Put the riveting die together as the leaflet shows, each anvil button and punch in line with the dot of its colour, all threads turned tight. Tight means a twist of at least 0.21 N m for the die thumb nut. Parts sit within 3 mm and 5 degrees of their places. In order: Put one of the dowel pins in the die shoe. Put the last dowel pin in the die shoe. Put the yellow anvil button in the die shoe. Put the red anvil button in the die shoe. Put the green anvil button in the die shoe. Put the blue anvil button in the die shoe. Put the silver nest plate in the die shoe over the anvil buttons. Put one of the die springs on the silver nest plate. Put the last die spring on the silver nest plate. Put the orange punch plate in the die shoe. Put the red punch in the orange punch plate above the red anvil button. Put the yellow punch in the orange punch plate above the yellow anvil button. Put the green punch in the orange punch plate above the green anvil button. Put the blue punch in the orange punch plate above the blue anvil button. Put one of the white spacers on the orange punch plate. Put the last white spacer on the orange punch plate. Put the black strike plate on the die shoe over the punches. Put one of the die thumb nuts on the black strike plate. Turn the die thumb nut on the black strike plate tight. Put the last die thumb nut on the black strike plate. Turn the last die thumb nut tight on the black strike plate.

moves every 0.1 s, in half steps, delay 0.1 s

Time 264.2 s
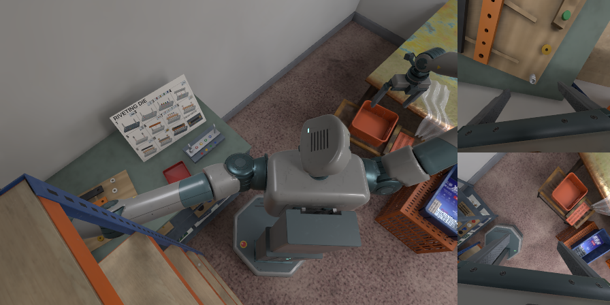C565 R671737419500600500600500497128e697630349 L318792270491597476592500461128e405698289

L500504500500500502460
L500510498500500502460
L500510498500500500460
L500504498500500500460
L500500500500500500460
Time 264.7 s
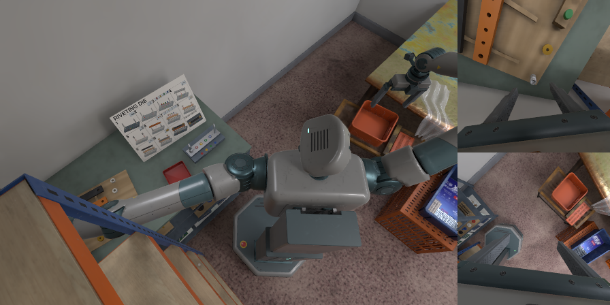C565 R671737419500600500600500497128e697630349 L318793270490597476592500461056e405700289

L502498500500500500478
hold
hold
hold
L502512498
L501528496
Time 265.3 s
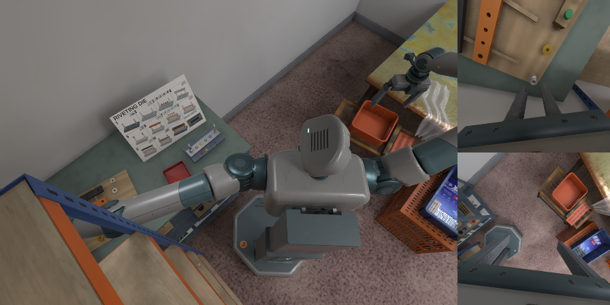C565 R671737419500600500600500497128e697630349 L318794270490597476592500461034e405700289

L502544498
L502552498
L502548498
L502538498
L502522498
